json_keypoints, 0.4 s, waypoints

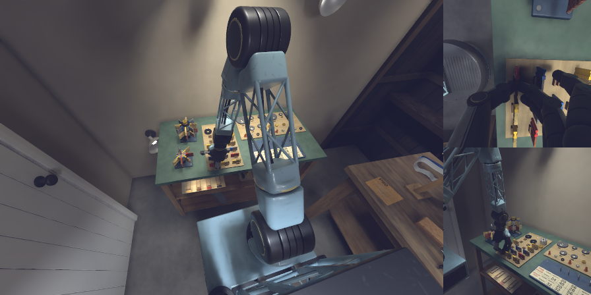R 550 76 51, 10 11 -99, 99 -11 9, 0, tips 0 -13 176, 30 79 178, 0 9 177, -30 19 178. Camera 13 184 904, 60 -16 -79, -26 -96 0
{"arm": {"points": [537.3, 62.4, 170.0, 539.9, 77.0, 50.5, 559.7, 74.9, 52.3], "thumb": [0.0, -13.4, 176.5], "index": [30.3, 78.8, 178.0], "middle": [0.0, 9.5, 177.4], "ring": [-30.3, 18.7, 177.7]}}

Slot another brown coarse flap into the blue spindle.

{"arm": {"points": [542.4, 63.2, 204.2, 544.4, 77.8, 84.7, 564.5, 76.2, 86.6], "thumb": [0.0, -5.0, 173.4], "index": [30.3, 79.5, 178.1], "middle": [0.0, -3.5, 171.4], "ring": [-30.3, 19.1, 177.9]}}
